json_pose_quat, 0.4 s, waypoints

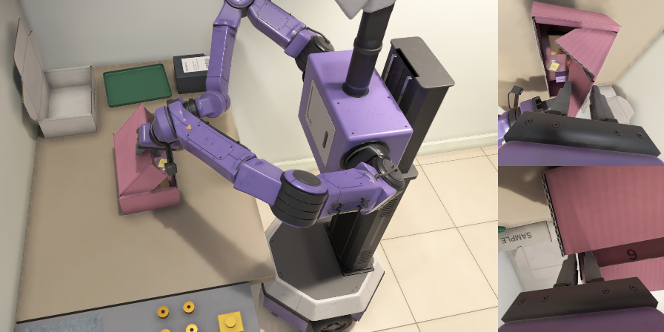R 592 -158 102, 98 6 -21, -6 100 2, 17. L 592 -2 164, 36 -42 -83, 93 8 36, 36. Base. Camera 526 818 1047, -16 -62 -77, -98 20 4
{"right": {"position": [0.592, -0.158, 0.102], "rotation": [0.629, -0.016, 0.777, 0.025], "gripper": 0.017}, "left": {"position": [0.592, -0.002, 0.164], "rotation": [0.289, 0.679, 0.675, -0.024], "gripper": 0.036}, "base": [0.000, 0.000, 0.000]}

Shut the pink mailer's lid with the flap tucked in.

{"right": {"position": [0.544, -0.181, 0.117], "rotation": [0.585, -0.032, 0.810, 0.021], "gripper": 0.024}, "left": {"position": [0.585, -0.002, 0.153], "rotation": [0.321, 0.680, 0.659, 0.012], "gripper": 0.035}}
